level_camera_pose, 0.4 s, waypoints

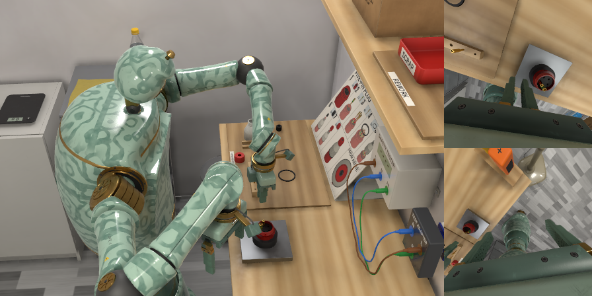R -10 904 758, 0 100 0, -55 0 -84, 110. L 100 1090 1121, -1 100 0, 20 0 -98, 14. Base. Camera 1216, -1 63 78, 100 2 0
R498726439500600500445500416110 L525772530499600500520500402014 B500500500

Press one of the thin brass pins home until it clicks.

L526776517499600500538500408014
